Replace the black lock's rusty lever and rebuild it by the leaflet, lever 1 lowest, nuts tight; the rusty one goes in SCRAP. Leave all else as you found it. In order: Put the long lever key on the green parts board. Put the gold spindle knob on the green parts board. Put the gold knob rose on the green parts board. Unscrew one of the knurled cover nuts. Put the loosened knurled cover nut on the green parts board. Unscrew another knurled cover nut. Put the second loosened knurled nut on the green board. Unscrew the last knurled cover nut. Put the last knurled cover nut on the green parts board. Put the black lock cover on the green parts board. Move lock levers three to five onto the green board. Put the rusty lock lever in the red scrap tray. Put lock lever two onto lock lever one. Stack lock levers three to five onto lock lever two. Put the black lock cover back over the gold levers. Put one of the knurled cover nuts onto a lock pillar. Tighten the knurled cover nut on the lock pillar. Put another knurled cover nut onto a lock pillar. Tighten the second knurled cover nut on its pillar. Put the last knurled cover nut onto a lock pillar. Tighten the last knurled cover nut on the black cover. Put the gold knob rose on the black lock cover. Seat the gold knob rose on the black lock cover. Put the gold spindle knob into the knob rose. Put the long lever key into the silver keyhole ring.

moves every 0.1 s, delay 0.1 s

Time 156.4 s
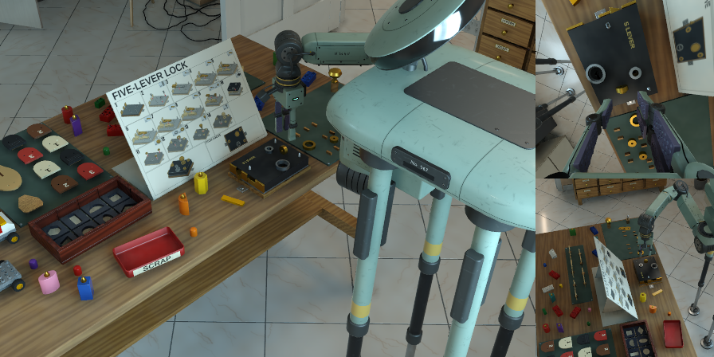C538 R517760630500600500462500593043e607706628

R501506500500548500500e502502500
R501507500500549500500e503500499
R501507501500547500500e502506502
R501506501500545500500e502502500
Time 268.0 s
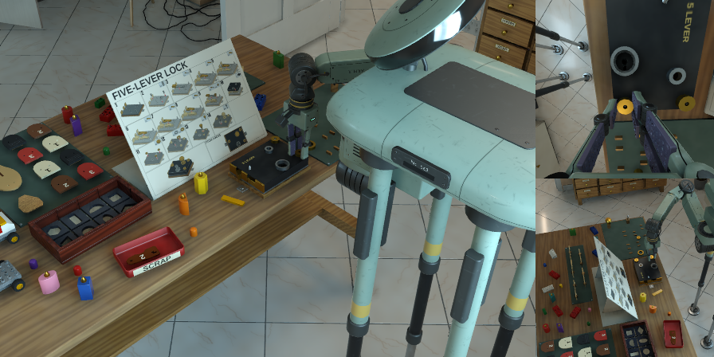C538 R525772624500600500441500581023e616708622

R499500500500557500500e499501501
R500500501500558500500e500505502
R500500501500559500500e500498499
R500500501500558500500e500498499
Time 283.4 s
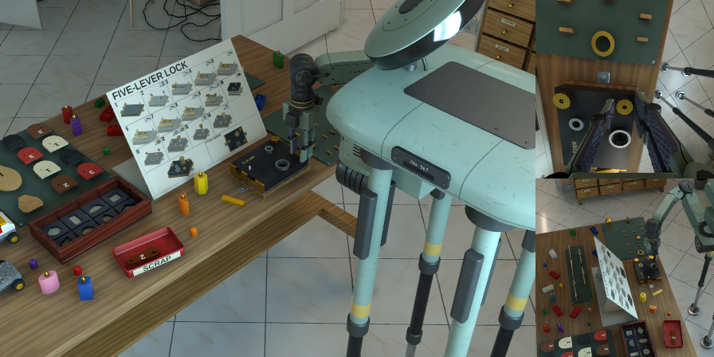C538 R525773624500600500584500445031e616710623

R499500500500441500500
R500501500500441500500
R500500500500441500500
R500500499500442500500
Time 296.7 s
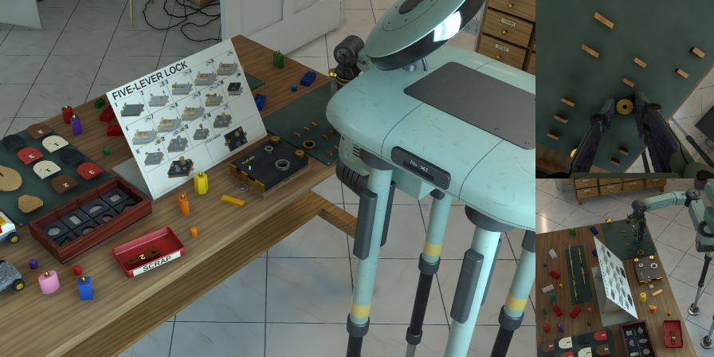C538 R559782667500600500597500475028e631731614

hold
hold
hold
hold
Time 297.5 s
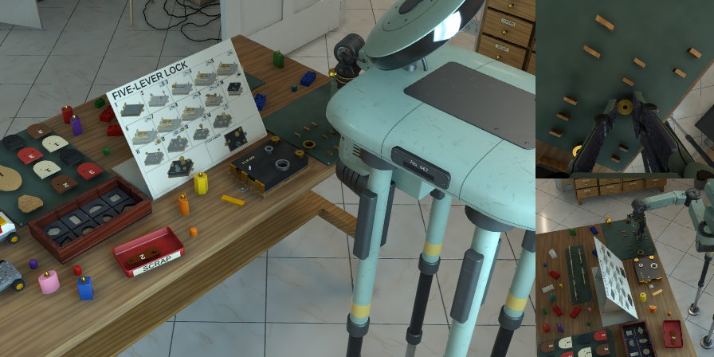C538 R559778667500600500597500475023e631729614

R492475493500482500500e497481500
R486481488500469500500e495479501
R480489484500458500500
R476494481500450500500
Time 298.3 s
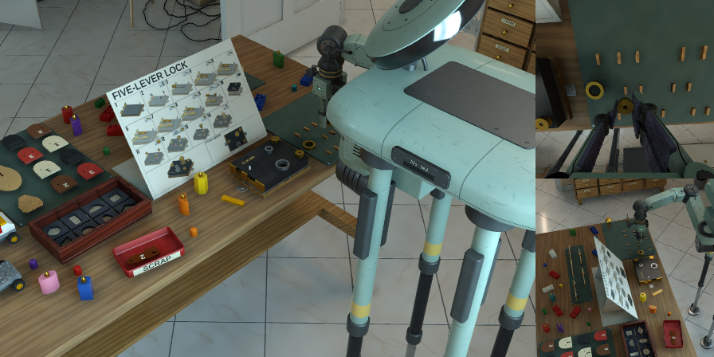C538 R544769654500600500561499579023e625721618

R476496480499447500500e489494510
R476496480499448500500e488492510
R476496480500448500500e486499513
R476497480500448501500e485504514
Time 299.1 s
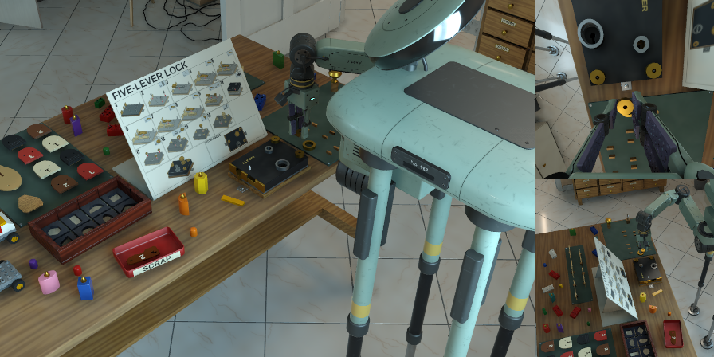C538 R525766638500600500431500572023e614718627

R476496480499448500500e478493513
R475496480499448500500e476498515
R476496481500449501500e476504515
R476497480500448501500e477494511
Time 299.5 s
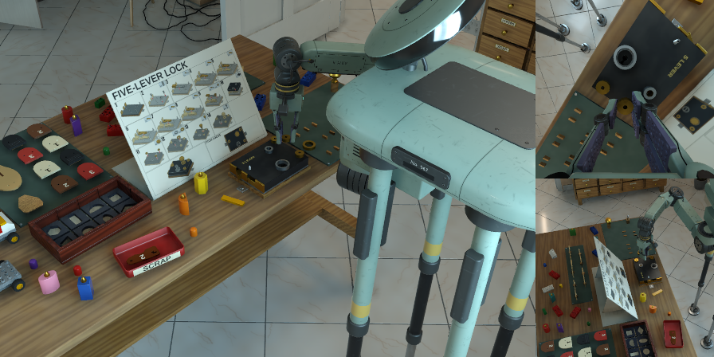C538 R515764629500600500400500506023e605718633

R476496480500447500500e474495512
R475496479500446500500e469503515
R475497480500447500500e470498512
R476497480500448500500e471493509
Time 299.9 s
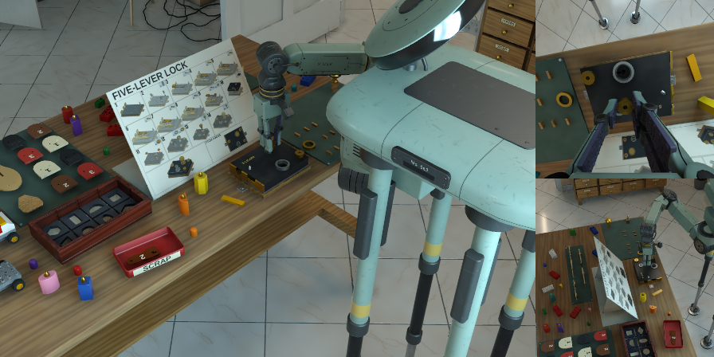C538 R505763621500600500424500435023e594718638

R476495480500448500500e468499510
R477496481499450500500
R479499483499455500500
R484506487500466500500
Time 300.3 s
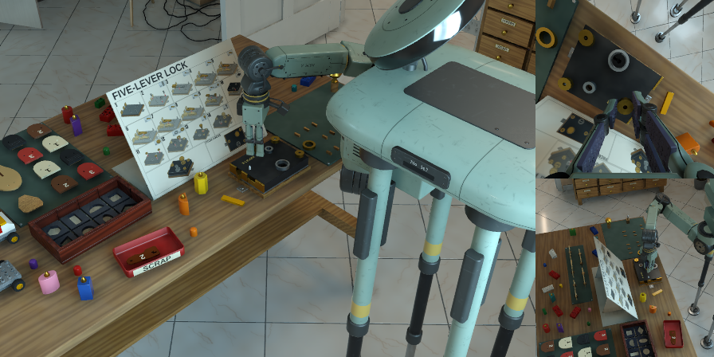C538 R495761612500600500487500401023e580718642

R490513491500478500500
R496519496500489500500
R499521499500496501500
R500519500
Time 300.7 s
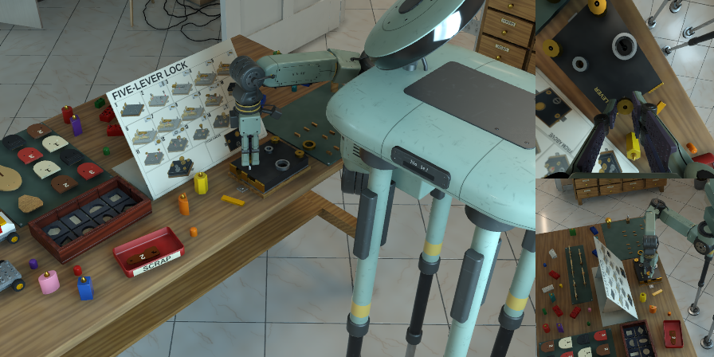C538 R492767609501600500515500401023e572723645

R500513500
R500506500
R500502499
hold
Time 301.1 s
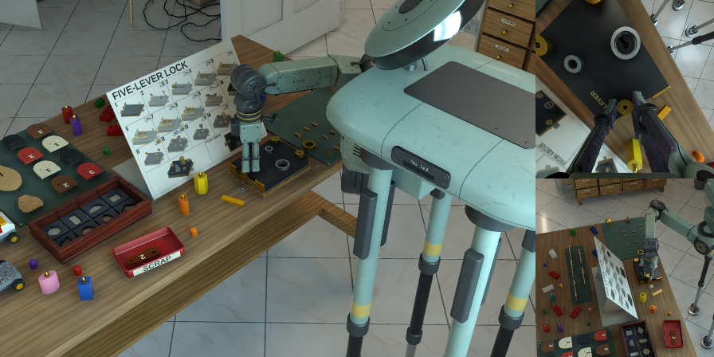C538 R492772609500600500515500401023e573726645

hold
R500501499500522500500
R500501499500543500500
R500501499499554500500
R500501500499555500500e505477494
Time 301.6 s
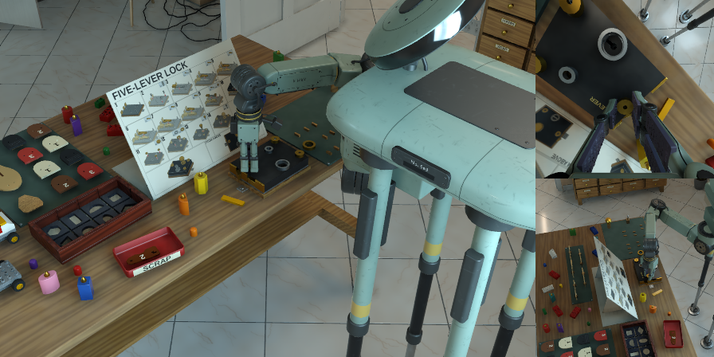C538 R492772609500600500486500401023e574724645

R499501500500555500500
R499501500500555500500
R499501500500555500500
R499501500500554500500
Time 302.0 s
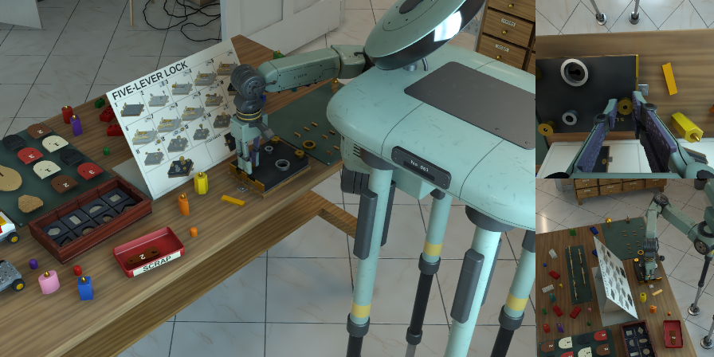C538 R492772609500600500420500440023e576715642

R499501500500555500500e504484495
R499501500500555500500e501496499
R499501500500553500500
R499501500500554501500e499502500
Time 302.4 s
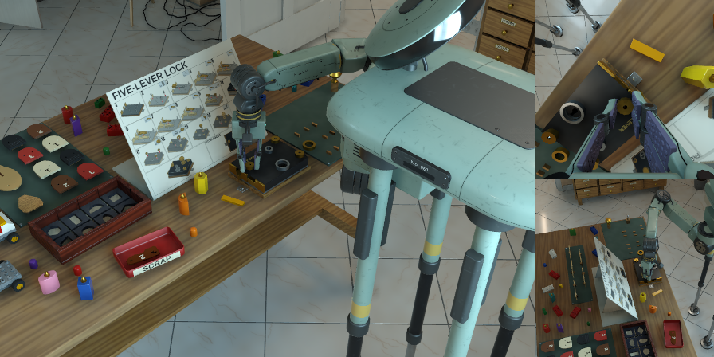C538 R492772609500600500401500512023e576709641

R499501500500555500500e501500500
R499500501500554500500e500502501
R500500501500554500500e501500500
R500500501500555500500e500503501
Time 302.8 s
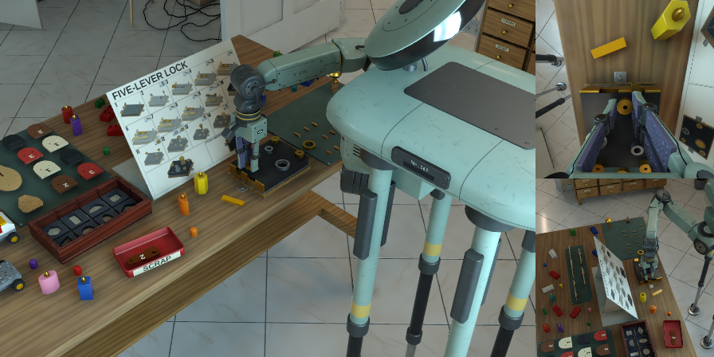C538 R492772609500600500437500578023e576708640

R500500501500555500500e500503501
R500500501500555500500e500498499
R500500500500554500500e500500500
R500500500500555500500e501495498
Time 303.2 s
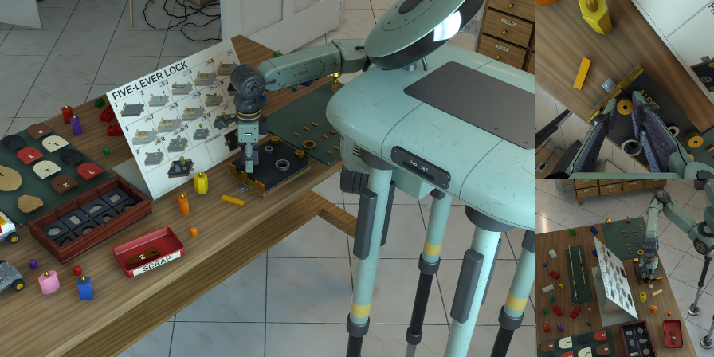C538 R492772609500600500509500600023e576709641

R500500500500554500500e500502501
R501500500500554500500e500499499
R501500500500555500500e500506502
R501500500500554500500e500501500
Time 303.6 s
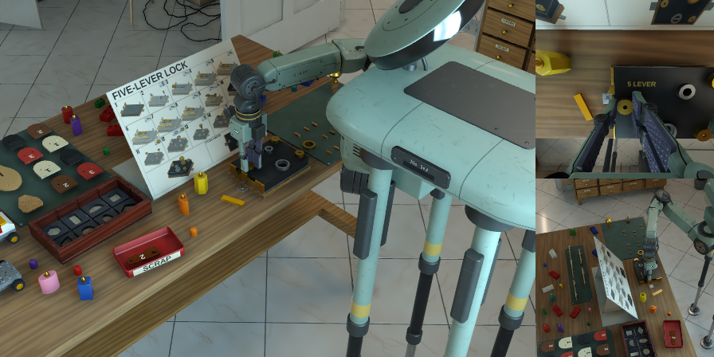C538 R492772609500600500577500564023e576709640

R501500500500553500500e500501500
R501500500500554500500e500498499
R500500500500553500500
R500500500500550500500
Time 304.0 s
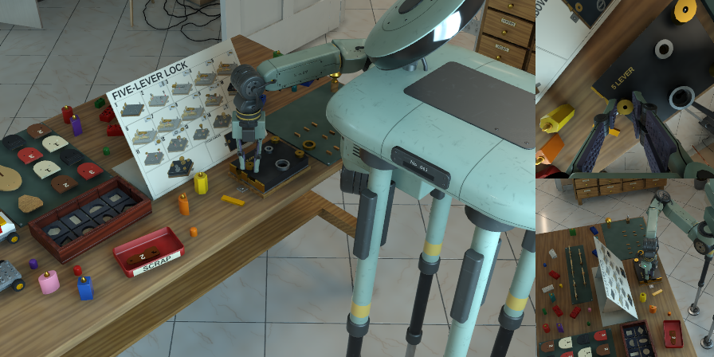C538 R492772609500600500600500492023e577709641

R500500500500533500500e501488495
R500500500500513500500
hold
hold
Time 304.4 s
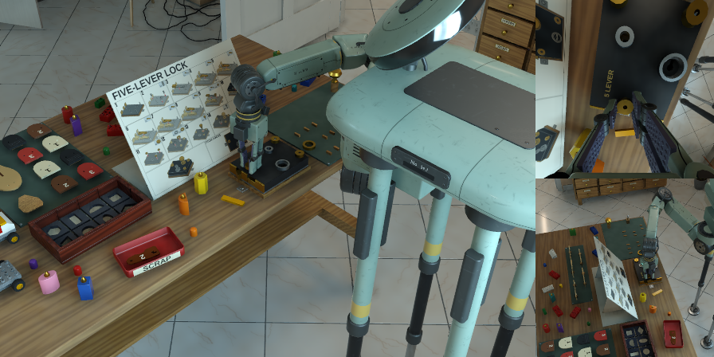C538 R492772609500600500584500446023e577704639

R500500499500499500510
R500500499500494500508
R500500500500475500500
R500500500500455500500
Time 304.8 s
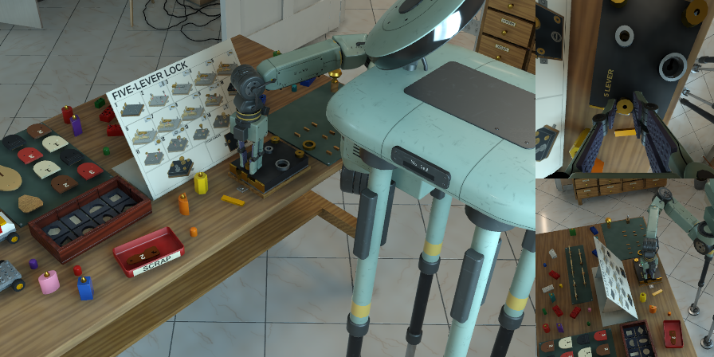C538 R492772609500600500586500449029e577705639

R500500500500445500500
R500500500500443500500e497526509
R500500500500441500500
R500501500500441500500
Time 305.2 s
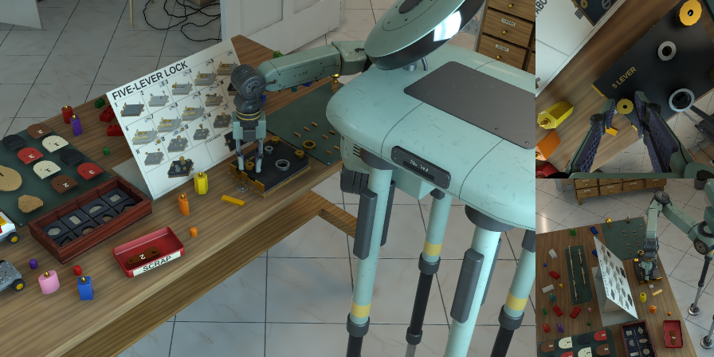C538 R492772609500600500599500517031e576713642

R500500500501442500500
R500500500500442500500
R500500500500442500500
R500501501500441500500e498506501
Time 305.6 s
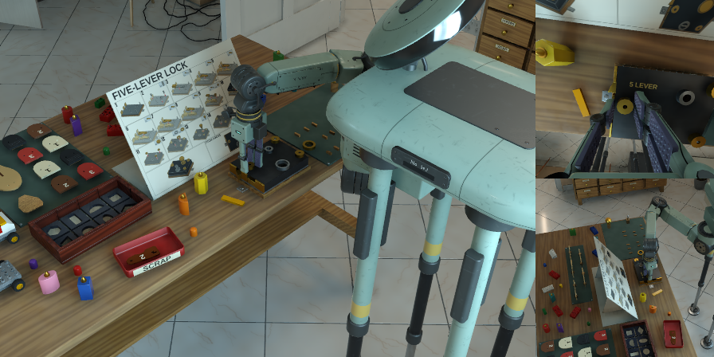C538 R492772609500600500554500584031e574722644

R500501500500442500500
R501500500500442500500e498503500
R500500500500442500500e500496499
R500500500501442500500
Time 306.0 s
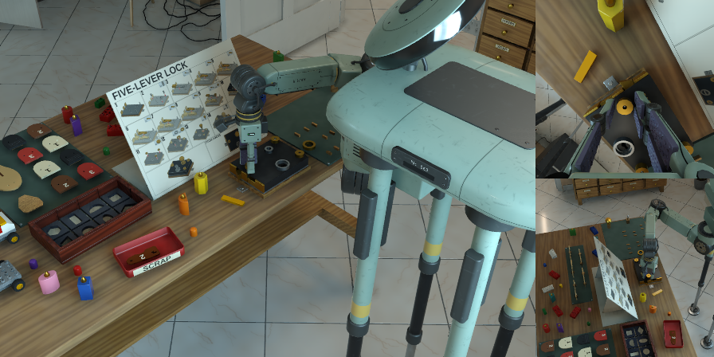C538 R492772609500600500473500596031e574725645

R500500500501442500500e499499500
R500500500500441500500e500500500
R500500500500442500500
R500500500500441500500e501500500
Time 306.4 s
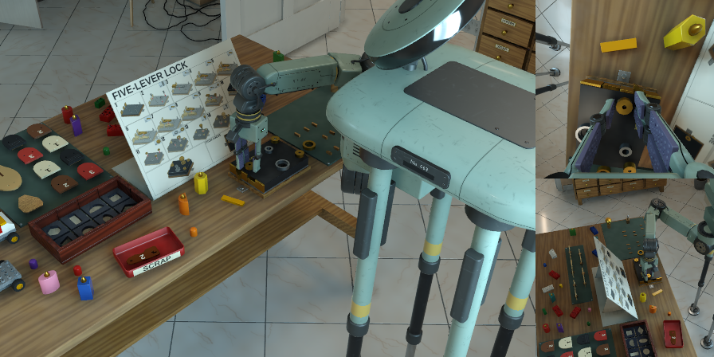C538 R492772609500600500411500545031e574724645

R500500500500442500500e500497499
R500499500500441500500e500500500
R500500500500441500500e501500500
R500500500500442500500
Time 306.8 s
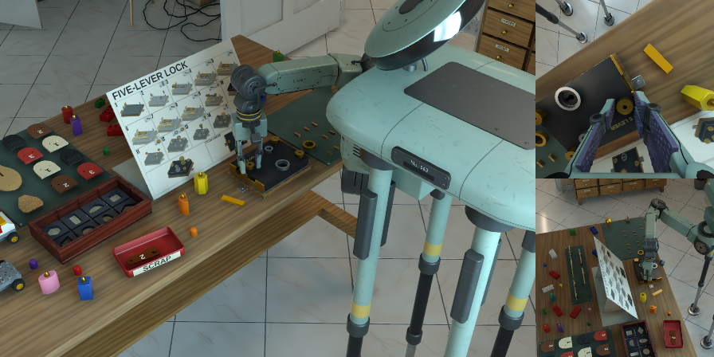C538 R492772609500600500407500464031e574725645

R500500500500443500500e501495499
R500500500500442500500e500496499
R500500500501442500500
R500500499500445500500
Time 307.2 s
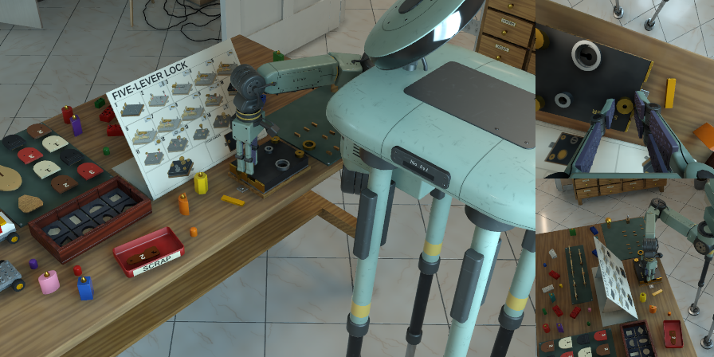C538 R492772609500600500463500407031e574724645

R500500500500465500500
R500500501500486500500
hold
hold
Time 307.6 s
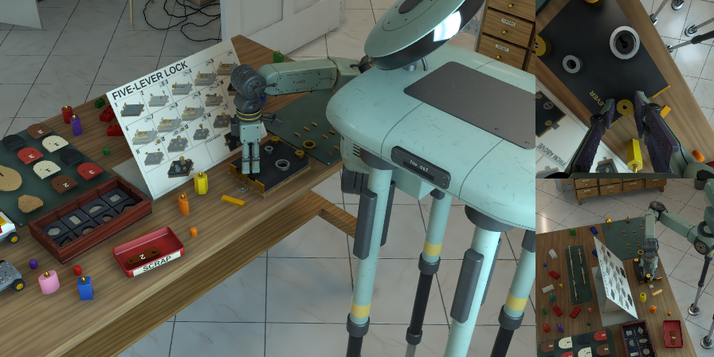C538 R492772609500600500515500401031e573729646

R500500500500501500483
R500500500500506500500
R500500500500525500500
R500500500500545500500
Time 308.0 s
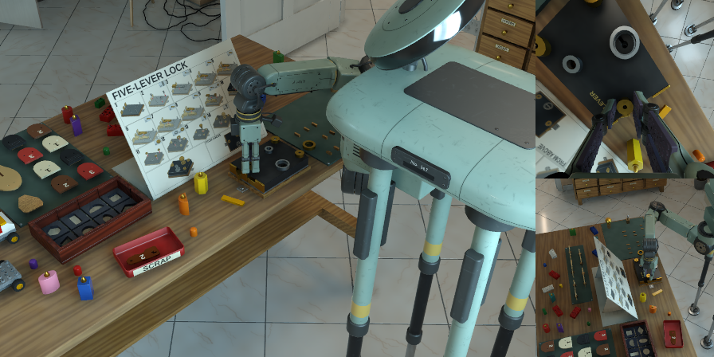C538 R492772609500600500512500401024e573729646

R500500500500555500500
R499500500500558500500
R499500500500559500500
R499500500500558500500e504476494
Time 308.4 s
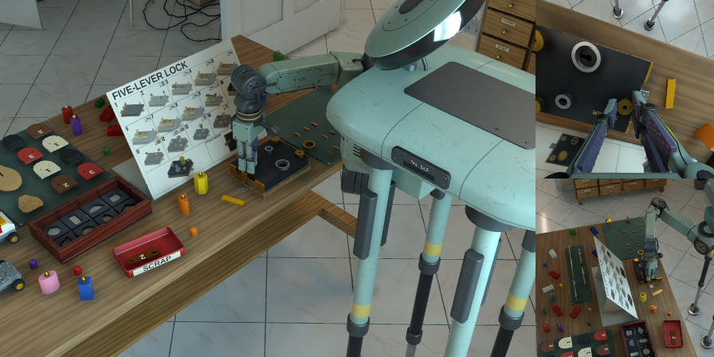C538 R492772609500600500436500423023e575720644

R500500500500559500500
R500500500500559500500
R500500500500558500500
R500500500500559500500e501486495
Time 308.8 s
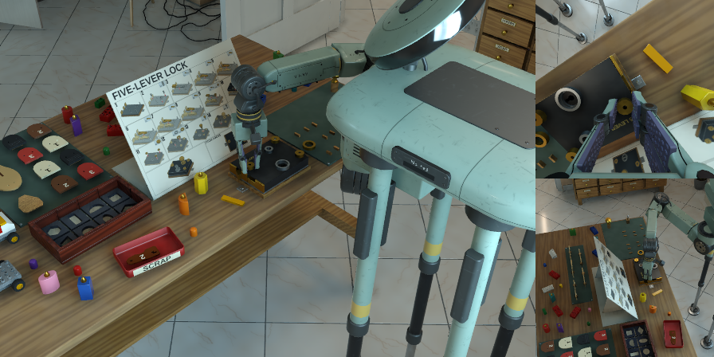C538 R492772609500600500401500485023e576712642

R500500500500557500500e500495498
R500500500500558500500e499501500
R500500500500559500500e500500500
R500500500500557500500e499502501
